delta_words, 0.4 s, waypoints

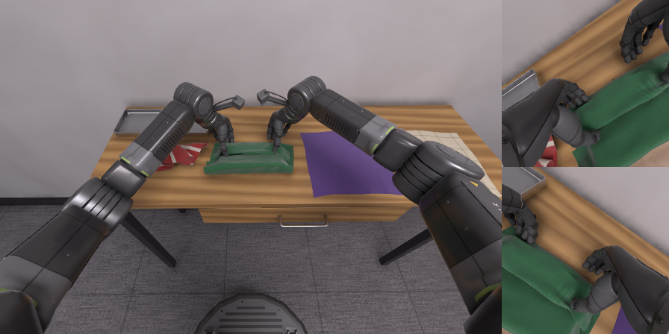R 72 528 514, -19 94 -28, -11 26 96, 61, tips 15 9 125, 21 84 125, 4 84 125, -13 85 121, -28 86 110. L -74 531 495, 18 94 -27, -10 -26 -96, 60, tips 15 -9 124, 21 -84 125, 4 -85 125, -13 -85 121, -28 -87 109. Base. Head 0 50. Camera 1378, 0 79 61, 100 0 0

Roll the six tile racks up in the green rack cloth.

R away 6 tipaway 0 close 1t500501500i500499500m500500500r500500500l500499500 L right 0 open 1t500500500i500500500m501500500r500500500l500500500 B500500500
